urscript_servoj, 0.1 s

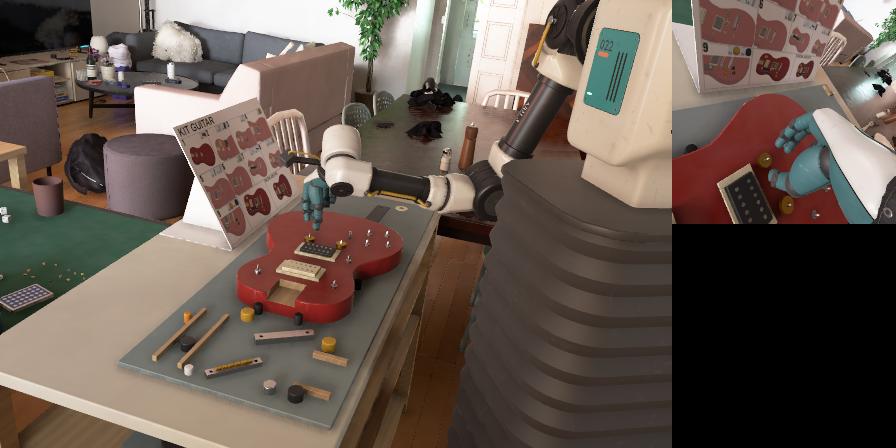R joints 7 12 93 -25 -95 80, 401 -409 105, 0 0 -100, 10 -99 0, 29, tips 15 24 125, 23 68 125, 7 69 125, -10 40 66, -21 39 60. Torso joints 444. Base. Camera 611 739 604, -20 -90 -40, -98 18 9
servoj([0.1200, 0.2147, 1.6313, -0.4342, -1.6622, 1.3910])
rq_move(177)
set_thumb([0.015, 0.024, 0.125])
set_index([0.023, 0.068, 0.125])
set_middle([0.007, 0.069, 0.125])
set_ring([-0.010, 0.040, 0.066])
set_little([-0.021, 0.039, 0.060])
set_torso([0.444])
set_base([0.000, 0.000, 0.0000])

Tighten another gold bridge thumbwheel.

servoj([0.0014, 0.2753, 1.7693, -0.3211, -1.5137, 1.1626])
set_base([0.000, 0.000, 0.0002])
